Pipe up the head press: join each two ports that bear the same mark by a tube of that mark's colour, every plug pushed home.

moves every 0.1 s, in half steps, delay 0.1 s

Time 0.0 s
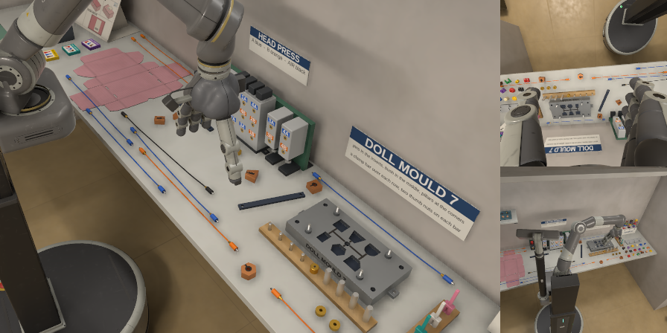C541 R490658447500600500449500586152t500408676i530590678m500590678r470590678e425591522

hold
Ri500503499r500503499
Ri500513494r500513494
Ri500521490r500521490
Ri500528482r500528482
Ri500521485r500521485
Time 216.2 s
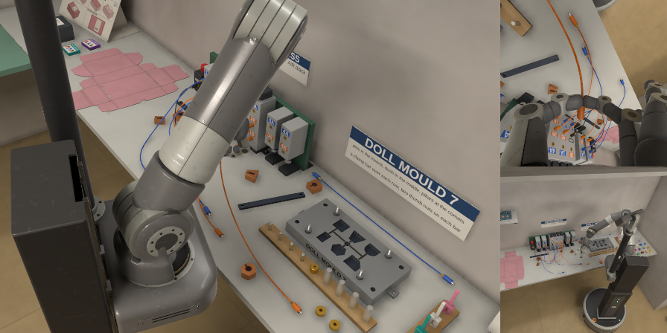C541 R489723526485596522401484505000t500487658i530610669m500507660r470609669e510587441

R446492607502526503500t500513492i500498501m500480486r500498501
R450498609502530503500
R454506611504534502500t500514491i500498501m500478485r500498501
R460512612504538502500
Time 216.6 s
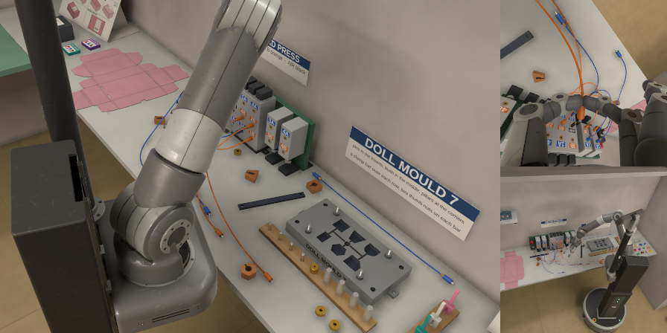C541 R477722550488596526405481526000t500487658i530608670m500507660r470607669e501593458

R468522614505542504500t500515491i500497502m500477484r500498502
R478534614505548504500
R487542613507550503500t500516489i500498501m500476482r500498502
R493544611508550504500t500517489i500498501m500475481r500498501
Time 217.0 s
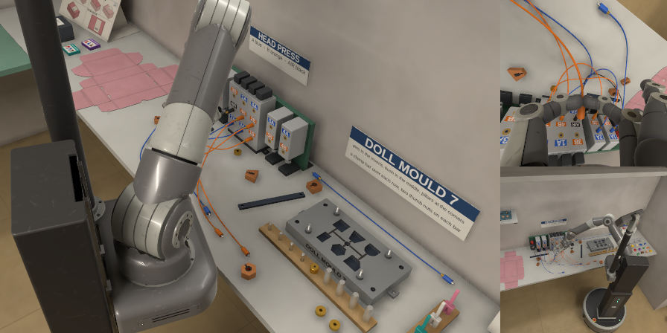C541 R472729576496595531421478557000t500487658i530605671m500507661r470605671e488605476

R511542605507544503500e443574565
R536538602506534501500t500517488i500498501m500473480r500498501
R556528588507520500500
R571520568504508499500t500518488i500498501m500472479r500498501
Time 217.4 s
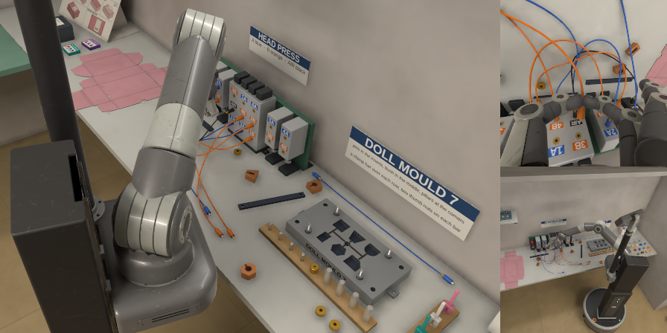C541 R477737598502594534439475575000t500487658i530603672m500507661r470603672e481623488

R567510548
R551504533t500519487i500498501m500471478r500498501
R528502519t500520486i500498501m500470476r500498501
R513500505t500518488i500495503m500472479r500495503
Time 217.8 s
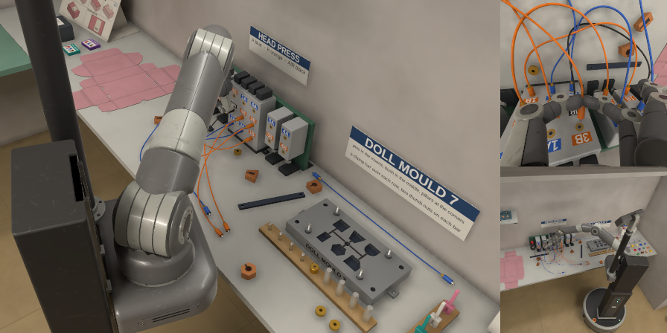C541 R487739606503594534439474575000t500487659i530601673m500507661r470601673e485633492

Rt500515490i500491504m500477483r500491504
Rt500512493i500491504m500481488
Ri500504498r500504498
Ri500519489r500520489
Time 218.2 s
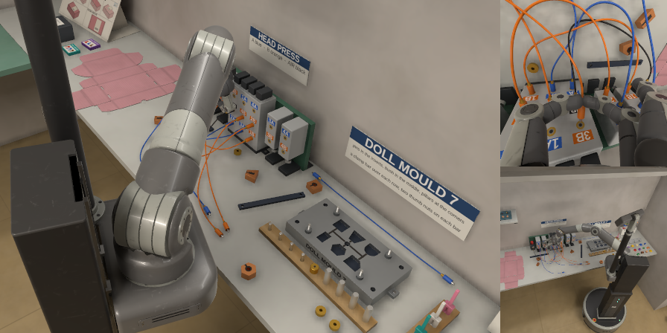C541 R488739606503594535439474575000t500487659i530594676m500507661r470594676e486632492

Ri500521488r500521488
Ri500520487r500520487
Rt500512492i500515489r500517487
Ri500512491
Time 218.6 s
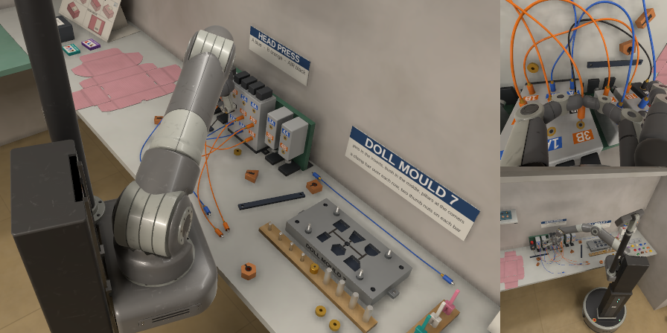C541 R488739606503594535439474575000t500487659i530618662m500507661r470619662e486632492

Ri500508493
hold
hold
hold
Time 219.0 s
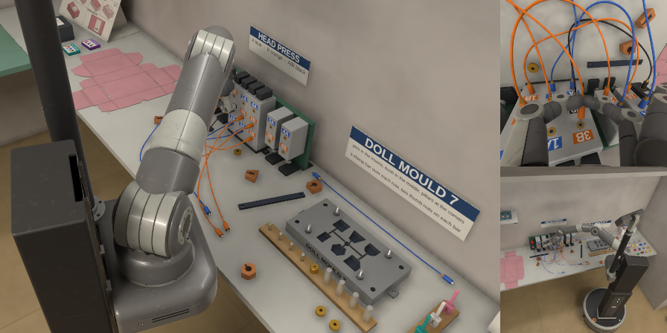C541 R488739606503594535439474575000t500487659i530622659m500507661r470626656e486632492

R510502507
R518504514502498499500
R518506512
R511500509
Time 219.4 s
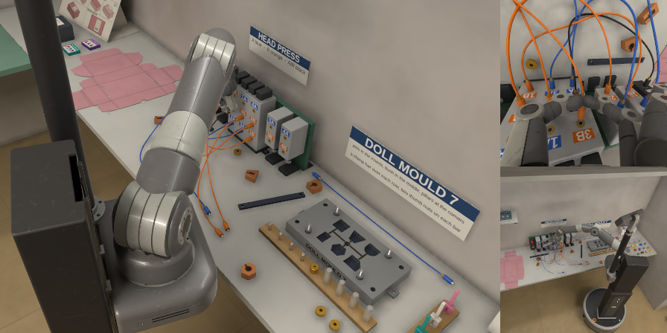C541 R491739608503594535438474574000t500487659i530621660m500507661r470626656e487636493

R507496507
R508498504
R507494503
R506488501
